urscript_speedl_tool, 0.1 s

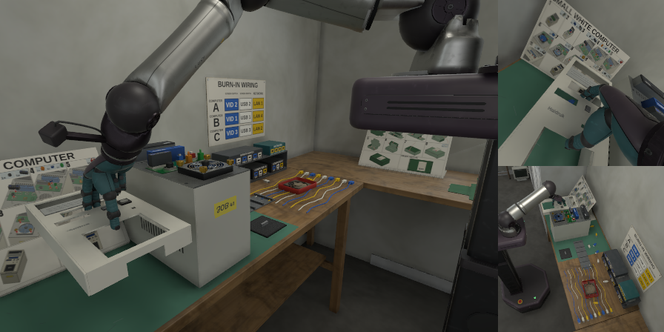R -283 227 480, -5 100 -5, -75 0 66, 88, tips 15 -4 124, 24 99 125, 6 98 125, -10 43 56, -22 42 51. Base. Camera 422, 0 26 97, 100 0 0

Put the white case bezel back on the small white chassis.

speedl(in_tool([0.009, -0.001, -0.170, 0.00, 0.00, 0.00]), a=5)
rq_move(61)
set_thumb([0.000, 0.000, 0.000])
set_index([0.000, 0.000, 0.000])
set_middle([0.000, 0.000, 0.000])
set_ring([0.000, 0.000, 0.000])
set_little([0.000, 0.000, 0.000])
set_base([0.000, 0.000, 0.00])
